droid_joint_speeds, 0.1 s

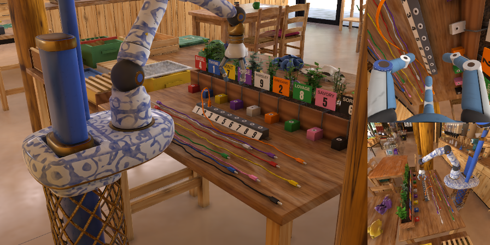R joints -22 33 -28 91 17 60 34, 561 19 1024, 2 0 -100, 71 -71 1, 65, tips 0 -41 146, 35 20 147, -35 20 147. Torso joints 576. Base. Camera -537 -1203 1505, 52 77 -38, 82 -57 -4

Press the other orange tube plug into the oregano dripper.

[0.72, 0.00, 0.31, 0.11, -0.11, -0.15, -1.75, 0.54, 0.000, 0.000, 0.000, 0.000, 0.000, 0.000, 0.000, 0.000, 0.000, 0.000, 0.000, 0.000, 0.00]
